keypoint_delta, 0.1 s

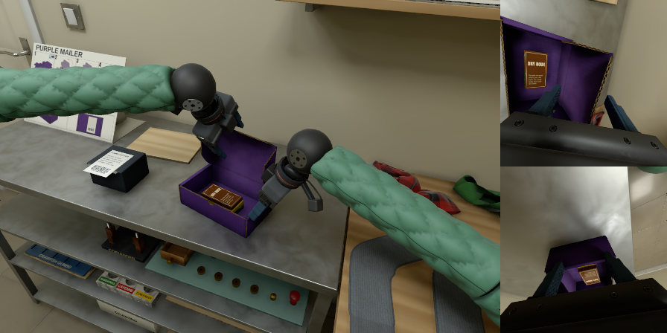R 55 489 537, -35 91 24, -56 0 -83, 75. L -33 372 652, 32 80 50, 43 -59 68, 81. Base. Camera 563, 3 57 82, 100 -5 0

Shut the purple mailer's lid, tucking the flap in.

R497509500506502503502503495 L508492512489534483475509460 B500500500
